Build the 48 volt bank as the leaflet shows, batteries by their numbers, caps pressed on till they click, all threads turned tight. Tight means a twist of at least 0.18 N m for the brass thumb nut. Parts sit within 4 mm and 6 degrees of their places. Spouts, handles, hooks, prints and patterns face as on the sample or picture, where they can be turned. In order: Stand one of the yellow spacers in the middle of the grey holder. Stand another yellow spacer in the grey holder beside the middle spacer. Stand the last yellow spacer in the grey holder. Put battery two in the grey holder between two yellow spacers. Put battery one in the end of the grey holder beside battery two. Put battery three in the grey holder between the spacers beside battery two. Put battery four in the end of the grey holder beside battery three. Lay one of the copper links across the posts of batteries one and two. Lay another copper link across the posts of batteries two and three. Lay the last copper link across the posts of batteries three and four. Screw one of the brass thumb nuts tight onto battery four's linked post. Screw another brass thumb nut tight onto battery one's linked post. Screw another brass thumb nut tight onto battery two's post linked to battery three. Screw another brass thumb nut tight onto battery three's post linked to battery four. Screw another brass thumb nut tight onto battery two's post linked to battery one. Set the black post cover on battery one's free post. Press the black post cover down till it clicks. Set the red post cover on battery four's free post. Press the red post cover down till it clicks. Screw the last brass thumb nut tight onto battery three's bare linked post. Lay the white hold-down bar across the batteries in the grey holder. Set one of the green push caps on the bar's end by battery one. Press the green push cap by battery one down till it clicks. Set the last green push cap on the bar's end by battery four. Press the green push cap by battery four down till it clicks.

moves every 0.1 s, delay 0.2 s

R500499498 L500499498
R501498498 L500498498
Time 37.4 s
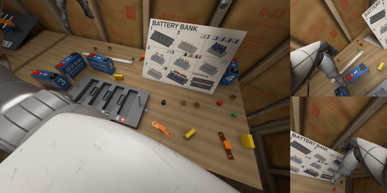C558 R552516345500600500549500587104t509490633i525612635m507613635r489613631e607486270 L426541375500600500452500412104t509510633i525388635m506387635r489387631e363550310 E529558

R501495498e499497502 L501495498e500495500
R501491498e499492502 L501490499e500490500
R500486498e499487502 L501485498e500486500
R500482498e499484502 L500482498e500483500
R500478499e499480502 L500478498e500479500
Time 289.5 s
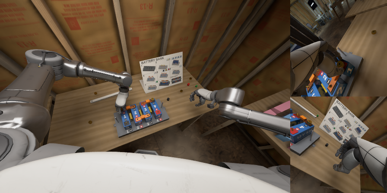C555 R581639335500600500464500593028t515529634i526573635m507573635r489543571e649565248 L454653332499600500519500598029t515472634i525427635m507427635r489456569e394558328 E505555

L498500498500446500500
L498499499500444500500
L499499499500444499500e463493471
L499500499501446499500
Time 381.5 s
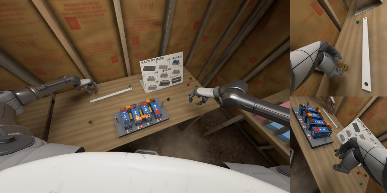C555 R582638335500600501422500563029t515528634i526573635m507573635r489544571e649566248 L377672387501600500450500414034t514474634i526424636m507425635r489457571e362578291 E505555

hold
hold
hold
hold
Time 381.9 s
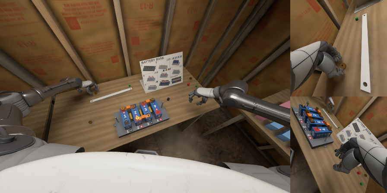C555 R582638335500600501422500563029t515528634i526573635m507573635r489544571e649567249 L377675387500600500450500414034t514474634i526424636m507425635r489457571e363579291 E505555

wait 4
L500498499
hold
hold
hold
L500506500
L500512500
L501515499
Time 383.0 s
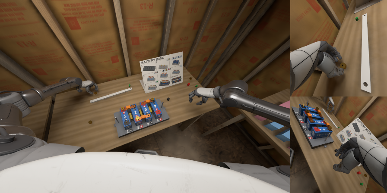C555 R582638335500600501422500563029t515528634i526573635m507573635r489544571e649567249 L377676387500600500450500414034t514474634i526424636m507425635r489457571e363580291 E505555

L501513499t500498500i500502500m500501500
L500508499t501495500i500506500m500504500
L500503499t501495500
Lt501495500i500506500m500505500
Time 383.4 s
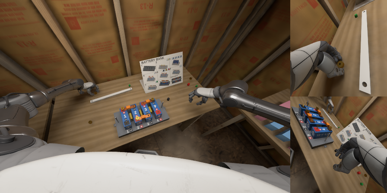C555 R582638335500600501422500563029t515528634i526573635m507573635r489544571e649567248 L377681387500600500450500414032t515473634i526425636m507425635r489457571e366584292 E505555

Lt501496500i500506500m500505500
Li500506500
Lt500501500i499501500m500505500
L500501499t500497499i499502499m500501499
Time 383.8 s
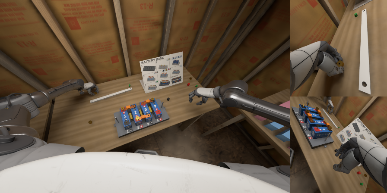C555 R582638335500600501422500563029t515528634i526573635m507573635r489544571e649567249 L377682387500600500450500414020t515468634i526433636m507431635r489457571e366585293 E505555

L500504499t501492498i499503499m500502499r500500498
Lt501488497i499505498r500500497
L501500499t501491498i499504499r500500497
L501492499t501491498i499505499m500502499r500500497
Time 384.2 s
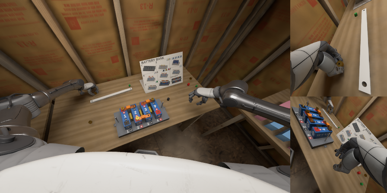C555 R582638335500600501422500563029t515528634i526573635m507573635r489544571e649567249 L377683388500600500450500414018t516468634i526433636m507433635r489457569e367586293 E505555

L503484498500499500500t500490497m500504498r500500497
L512478494500497501500t500490497i499506498r500500497
L525477489500495500500t500490498r500499497
L539479484500493500500t500490498i499507498r500499497
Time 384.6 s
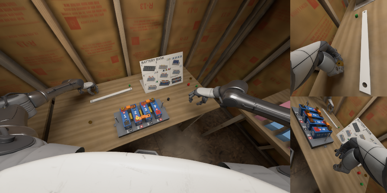C555 R582638335500600500422500563029t515528634i526573635m507573635r489544571e649567248 L378679387500600500451500413018t516467634i526433636m507432635r489457566e365583292 E505555

L549482481500492499500t500490497i499506498r500499497
L554484480500491499500t500490497r500499497
L553485480501490499500t500490497
L552485481501490499500t500490497r500499499
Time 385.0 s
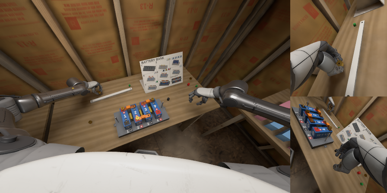C555 R582638335500600501422500563029t515528634i526573635m507573635r489544571e649567249 L394671381499600499459499409018t516467634i526433636m507433634r489455562e359578286 E505555

L550485481500491500500t500490497r500498499
L551485481500491500500t500490497
L551486481500491500500t500490497
L551486481500491499500t500490497
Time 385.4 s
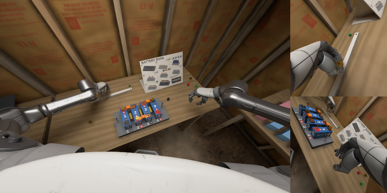C555 R582638335500600500422500563029t515528634i526573635m507573635r489544571e649567249 L418664372499600500474500403018t516467634i526433635m507433634r489453560e362592277 E505555

L551485481500491500500t500490497
L551485480500491500500t500490497e526524511
L551485480500491500500t500490497
L551486481499491500500t500490497
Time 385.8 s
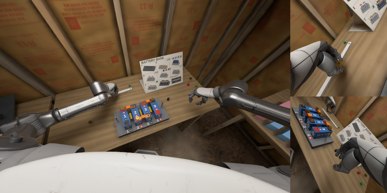C555 R582638335500600500422500563029t515528634i526573635m507573635r489544571e649567249 L440658365500600501487501401018t516467634i526433635m507433634r489453560e371604279 E505555

L551486481499491500500t500490497
L551485481500492500500t500490497
L551486480500492500500t500490497e546521518
L551486481499491500500t499490497e549519520
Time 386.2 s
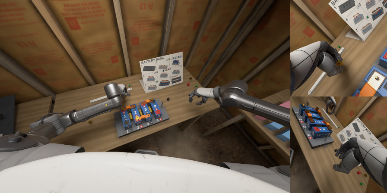C555 R582638335500600500422500563029t515528634i526573635m507573635r489544571e648567249 L458653358500600500499500400018t516467634i526433635m507433634r489453560e382612283 E505555

L550486481499491500500t499490497e553518518
L549488481500492500500t499490497m500503499e555516515
L546491483500493500500t499490497e552512511
L534499487500495500500t499490497e539508506
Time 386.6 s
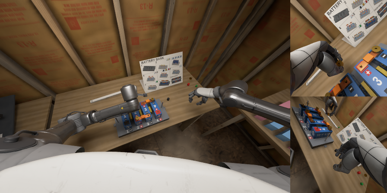C555 R582638335500600500422500563029t515528634i526573635m507573635r489544571e648567249 L482646349500600500513500401018t516467633i526433635m507433634r489453560e407622291 E505555

L520506491499497500500t499490498
L508511495t499490498
L501511498t499490498
Lt499490497
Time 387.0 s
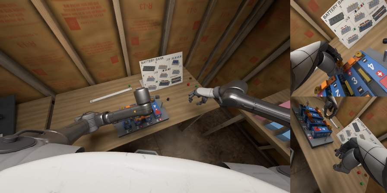C555 R581639335500600500422499563029t515528634i526573635m507573635r489544571e648567249 L492648346500600500519500402018t516467634i526433635m507432635r489453560e417625292 E505555

L498502499t499490497
Lt499490497
Lt499490497
Lt499490497
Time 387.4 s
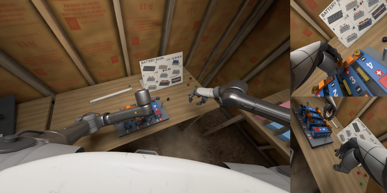C555 R581639335500600501422499563029t515528634i526573635m507573635r489544571e648567249 L492650346500600500519500402018t516467634i526433635m507432635r489453560e418626291 E505555

Lt499490497
Lt499490497
Lt499490497
Lt499490497
Lt499490497
Lt499490497
Lt499490497
Lt499490497
L498499499t498490497
Lt498490497
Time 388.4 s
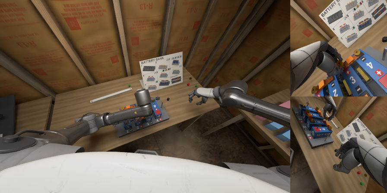C555 R581639335500600501422499563029t515528634i526573635m507573635r489544571e648567249 L492650346500600500519500402018t516467634i526433635m507432635r489453560e418626291 E505555

Lt498490497
Lt498490497
Lt498490497
L499500499t498490497
L499502499501500500500t498490497
L499504498t498490497
L499505498t498490497
L499507499t498490497
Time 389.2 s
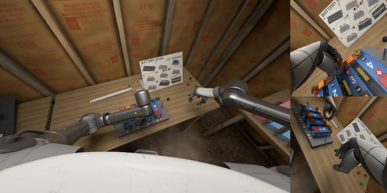C555 R581639335500600501422499563029t515528634i526573635m507573635r489544571e648567249 L492651346500600500519500402018t516467634i526433635m507432635r489453560e418626290 E505555

L499509499t498490497
L499508499t498490497
L499504499t498490497
Lt498490497
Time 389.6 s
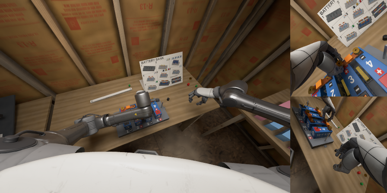C555 R581639335500600501422499563029t515528634i526573635m507573635r489544571e648567249 L492654346500600500519500402018t516467634i526433635m507432635r489453560e417627289 E505555

Lt498490497
Lt498490497
Lt498490497
Lt498490497
Lt498490498
Lt498490498i500505499
Lt498490497
Lt498490497
L499500499500512500500t498485495i498507497m499506498e484492507
L499500500500534500500t498484495i498508497m499507498
L498500500500551500500t498483495i498509497
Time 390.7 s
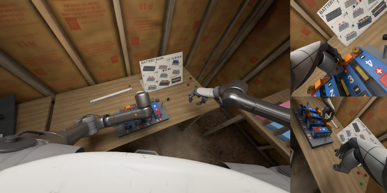C555 R581639335500600501422499563029t515528634i526573635m507573635r489544571e648567249 L492655346500600500517500401017t516466634i527434636m507432635r489453560e415626290 E505555

L498500499500557499500t498483495i499508498e441455522
L498500499500558499500t498483495
L499500499499558499500t498483495
L500501498499559499500t498483495
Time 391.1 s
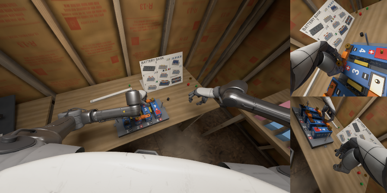C555 R582638335500600501422499563029t515528634i526573635m507573635r489544571e648567249 L492655346499600501449500414016t516466634i526435635m506433635r489453560e393609299 E505555

L499501498499558499500t498483495
L499500498498555499500t498483494
L499501499498550500500t498483494m501502499
L499502500499546501500t498483494e533451539
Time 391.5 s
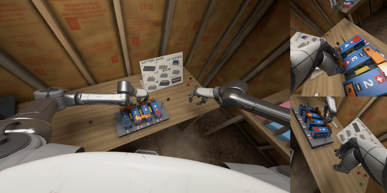C555 R582639335500600501422500563029t515528634i526573635m507573635r489544571e649567249 L492655345499600501405500470015t516466634i527435635m505436634r489453560e387588311 E505555

L499501499499547501500t498483495i497509497
L500501498499551501500t497484495i497511496
L500501498498555501500t497485495
L500500498498557501500t497485495m501504499
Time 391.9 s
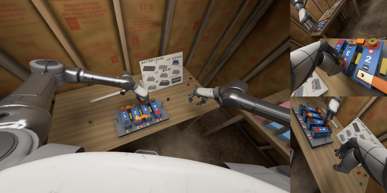C555 R582639335500600501422499563029t515528634i526573635m507573635r489544571e648567249 L491655346500600502407500537015t516465633i527433636m505435633r489453560e396567327 E505555

L500500498499558501500t497485495e558503517
L499500498500559501500t497485495
L499500498500559501500t497484495i497510497
L499500499500558502500t497486495i498509497e553497507
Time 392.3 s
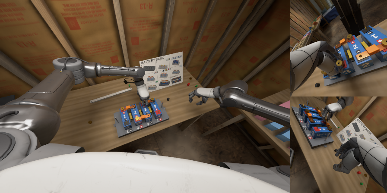C555 R581638335500600500422500563029t515528634i526573635m507573635r489544571e648566248 L492655345501600500471500596015t516465633i527434635m506434634r489453560e420569334 E505555

L499500499500543502500t499493498i499504499m500502500
L498500499500522502500t500499500i501500500m500499500
L498500499500508501500t500501500i500499500
Lm500499500
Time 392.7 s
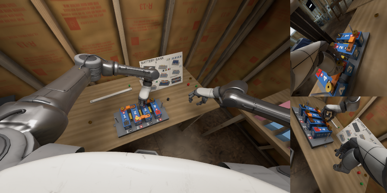C555 R581639335500600501422499563029t515528634i526573635m507573635r489544571e648567248 L492655346501600499535500594016t516466633i527434635m506434634r489453560e433568337 E505555

Lt500501500i499499500m500499500
Lt500501500i500498500m500498500
Lt500502500i500497500m500497500
Lm500497500
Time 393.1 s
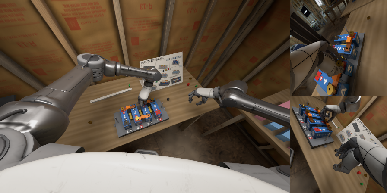C555 R581639335500600501422499563029t515528634i526573635m507573635r489544571e648567248 L492656346500600499542501591022t515469634i527431635m506430634r489453560e435568337 E505555

hold
L499493498500494500500i500497500r500502503
L499485498501486500500t500501500i499498500m501500501r500503507
L499486498501472499500m501499501r500503507e480494501
L499493498500457499500r500502507e468499497
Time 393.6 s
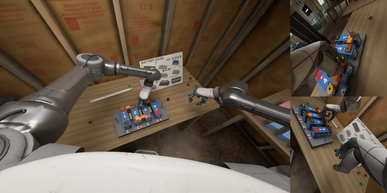C555 R581639335500600501422499563029t515528634i526573635m507573635r489544571e648567248 L492653345499600500533500594026t515470634i527428635m506428635r489455563e432567337 E505555

L498498499499448499500e459503493
L498499499500445499500t500501501r500500503
L499499499500445499500
L499500499500445499500r500500501e454499486
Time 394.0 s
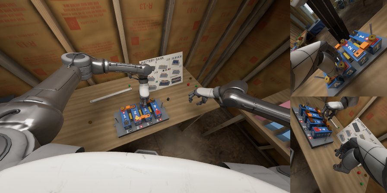C555 R581639335500600501422499563029t515528634i526573635m507573635r489544571e648567248 L492651345499600500466500594027t515471634i526428635m507428635r489457570e416566334 E505555

L499500499500446499500r500500501
L498500499501448499500
L499500499501451499500
L500499497500455498500e467525475
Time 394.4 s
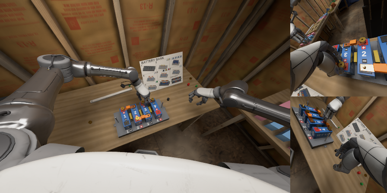C555 R582638335500600501422499563029t515528634i526573635m507573635r489544571e648567248 L492651346499600500415499552028t515471635i526428635m507428635r489457571e402565330 E505555

L500499496500456498500e467557461
L499500497501452499500e476574453
L499500499502447499500
L500500500502445499500
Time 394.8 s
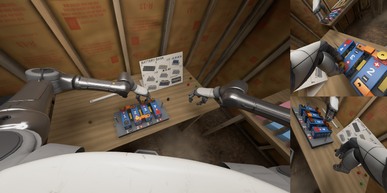C555 R582638335500600500422499563029t515528634i526573635m507573635r489544571e648567248 L492651345499600499401498489028t515471635i526428635m507428635r489457571e388573320 E505555

L500500500502445499500
L500500500502445500500
L500500500502444501500e545552477
L500499499501444501500
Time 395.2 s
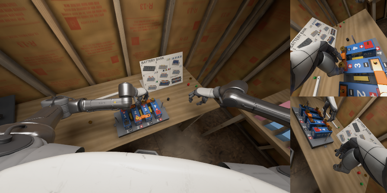C555 R582638335500600501422499563029t515528634i526573635m507573635r489544571e648567249 L492651346501600499437499422028t515471635i526428635m507428635r489457571e389602303 E505555

L500500499501447501500
L499506498501459502500e549527489
L499511498501472502500t501497500i499502500m500502500e533516492
L499509498501486501500t501494500i499505500m500505500
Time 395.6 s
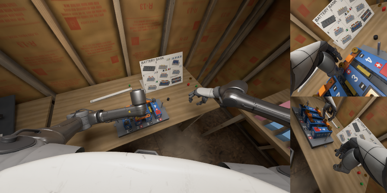C555 R582639335500600501422499563029t515528634i526573635m507573635r489544571e648567249 L492651346501600499508499400028t515471635i526428635m507428635r489457571e409621294 E505555

Lt501494500i500505500
L498501499t500499500i500505500m500505500
L499501499500500501500t501488496i499504498m500504498r500500499
L499501499t504468487i498513495m499513494r500500497
